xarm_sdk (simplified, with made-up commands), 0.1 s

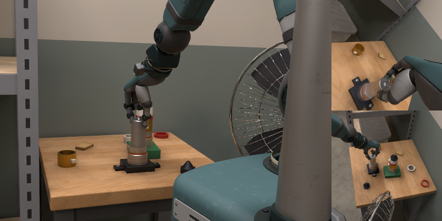R 551 15 122, 1 -8 -100, 99 12 0, 16, tips 13 25 124, 17 69 125, 7 44 70. Camera -292 488 334, 82 -54 -19, -54 -84 5
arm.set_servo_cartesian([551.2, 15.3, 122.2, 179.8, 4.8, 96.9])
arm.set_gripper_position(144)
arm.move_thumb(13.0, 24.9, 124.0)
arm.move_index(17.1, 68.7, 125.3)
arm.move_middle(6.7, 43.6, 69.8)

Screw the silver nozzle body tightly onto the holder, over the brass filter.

arm.set_servo_cartesian([551.2, 14.4, 122.1, 180.1, 1.0, 91.1])
arm.set_gripper_position(16)
arm.move_thumb(17.8, 50.3, 115.8)
arm.move_index(19.2, 44.2, 116.8)
arm.move_middle(6.7, 43.6, 66.8)
